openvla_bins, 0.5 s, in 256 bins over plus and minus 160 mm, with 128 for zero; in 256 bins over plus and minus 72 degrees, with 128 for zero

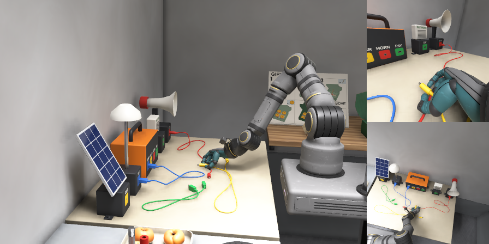R 78 175 1664, -65 76 -1, -29 -24 93, 10, tips 14 24 91, 15 56 92, 5 37 62. Base. Camera 579, 1 -97 -25

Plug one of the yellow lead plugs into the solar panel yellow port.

131 127 128 128 128 128 32 128 128 128 128 128 128 128 128 128 128 128 128
